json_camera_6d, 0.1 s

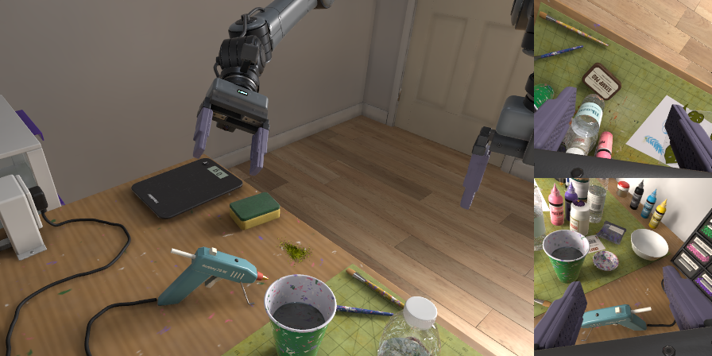R -57 -33 617, -7 86 -51, -89 -28 -35, 81. L 288 36 471, 0 84 54, 84 29 -45, 94. Base. Camera 1313, 0 -84 -54
{"right": {"position": [-0.057, -0.033, 0.617], "rotation": [0.442, -0.429, -0.788, -0.894, -0.278, -0.350], "gripper": 0.081}, "left": {"position": [0.288, 0.036, 0.471], "rotation": [0.540, -0.451, 0.711, 0.842, 0.294, -0.453], "gripper": 0.094}, "base": [0.000, 0.000, 0.000]}

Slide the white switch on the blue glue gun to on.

{"right": {"position": [-0.057, -0.031, 0.618], "rotation": [0.442, -0.429, -0.788, -0.894, -0.278, -0.350], "gripper": 0.081}, "left": {"position": [0.288, 0.038, 0.472], "rotation": [0.540, -0.450, 0.711, 0.842, 0.294, -0.453], "gripper": 0.094}, "base": [0.000, 0.000, 0.000]}
